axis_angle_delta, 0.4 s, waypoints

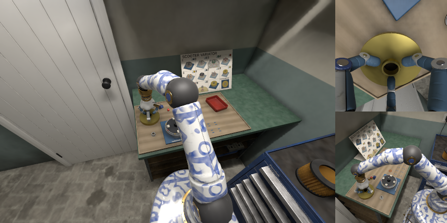R 573 178 29, 0 0 -100, -46 89 0, 46, tips 0 -31 132, 27 15 132, -27 16 132. Base. Head -8 47. Camera 19 140 645, 68 -10 -73, -14 -99 0

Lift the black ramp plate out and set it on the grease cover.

position: 0.0 0.0 3.8; thumb: 0.0 0.0 0.0; index: 0.0 0.0 0.0; middle: 0.0 0.0 0.0
base: 0.0 0.0 0.0
head: -0.1 0.0
